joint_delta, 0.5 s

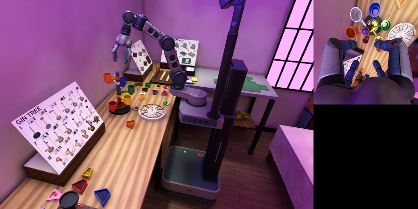R joints 13 -36 15 50 -2 101 -130, 596 127 424, 21 9 -97, -89 43 -15, 72, tips 0 -45 158, 45 0 157, 0 45 158, -45 0 158. Torso joints 592. Base. Camera 102 1253 802, 18 -84 -51, -97 -23 4

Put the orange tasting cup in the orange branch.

done
